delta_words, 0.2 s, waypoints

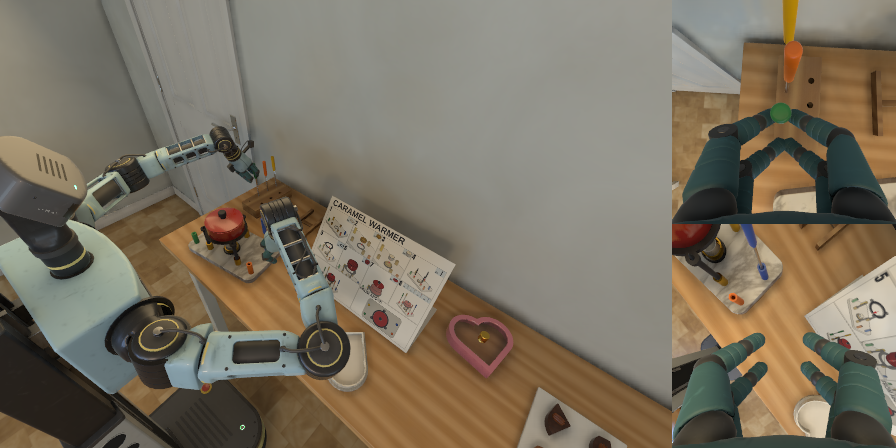R -129 674 599, -7 94 32, 97 -1 25, 38, tips 19 -27 131, 19 27 131, -19 27 131, -19 -27 131. L -315 724 1049, 26 90 34, 79 0 -61, 8, tips 18 11 131, 19 -13 131, -19 -5 130, -19 6 130. Base. Camera 874, 2 68 73, 100 -4 0

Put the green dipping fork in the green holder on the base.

R right 0 close 1t500500500i500500500m500500500r500500500 L left 1 up 42 near 2 tipaway 0 close 8t500490496i500516493m500515492r500486493 B500500500
